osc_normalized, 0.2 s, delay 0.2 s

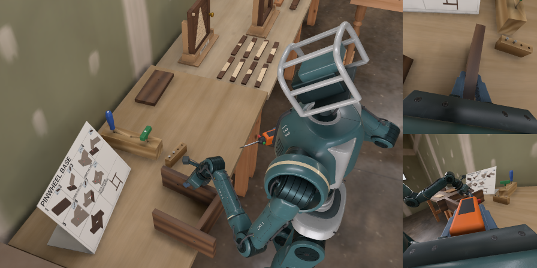R 205 -241 976, 71 71 -1, 71 -71 0, 42. L 471 36 890, 57 -9 -82, -15 -99 1, 22. Base. Camera 7 1010 2240, 27 -65 -71, -93 -36 -2

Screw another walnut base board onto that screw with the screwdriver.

[0.000, 0.000, 0.000, 0.000, 0.000, 0.000, 0.42, -0.095, -0.008, 0.006, -0.013, -0.015, -0.208, 0.98, 0.000, 0.000, 0.000]
